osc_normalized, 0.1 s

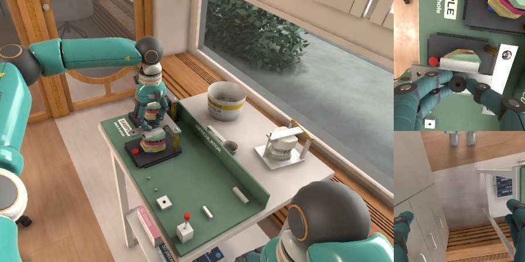R 436 -55 1081, 0 0 -100, 0 100 0, 126, tips 0 -75 146, 12 74 147, -12 74 147. L 429 528 989, 0 0 -100, 98 22 0, 16, tips 0 17 145, 12 -17 146, -12 -16 147. Camera 238 -143 1553, 35 68 -65, 91 -40 7

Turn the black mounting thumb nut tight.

[0.000, 0.000, 0.000, 0.000, 0.000, 0.000, -1.00, 0.000, 0.000, 0.000, 0.000, 0.000, 0.000, 0.000, 0.000, 0.000, 0.001, -0.003, -0.001, -0.001, 0.002, -0.355, 0.97, 0.000, 0.000, 0.000, 0.000, 0.000, 0.000, 0.000, 0.000, 0.000]
